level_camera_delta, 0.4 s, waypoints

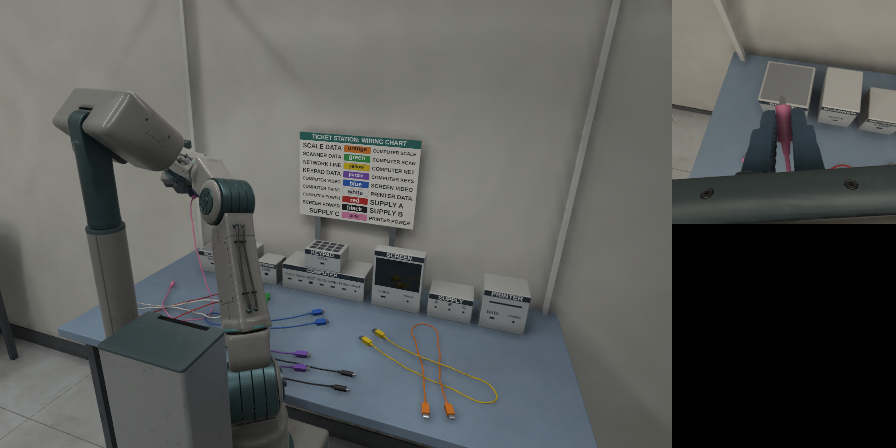R -441 352 1256, 5 68 73, 100 0 -7, 12. Base. Camera 701, 1 33 94, 100 -3 0

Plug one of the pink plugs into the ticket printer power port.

R559362465512529497488 B500500500
